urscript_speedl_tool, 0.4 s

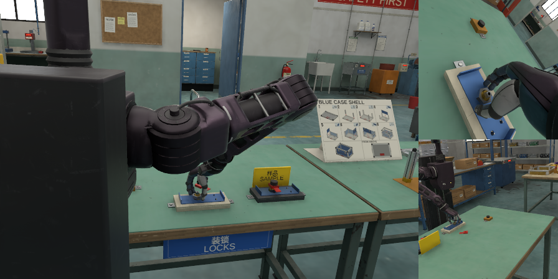R -14 468 916, 0 100 0, -67 0 74, 37, tips 12 15 104, 20 64 105, 5 64 105, -8 33 55, -18 33 50. Base. Camera 504, 2 30 95, 100 -5 0

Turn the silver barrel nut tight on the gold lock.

speedl(in_tool([-0.001, 0.001, 0.001, 0.01, -0.01, -0.68]), a=5)
rq_move(138)
set_thumb([0.000, 0.000, 0.000])
set_index([0.000, 0.000, 0.000])
set_middle([0.000, 0.000, 0.000])
set_ring([0.000, 0.000, 0.000])
set_little([0.000, 0.000, 0.000])
set_base([0.000, 0.000, 0.000])
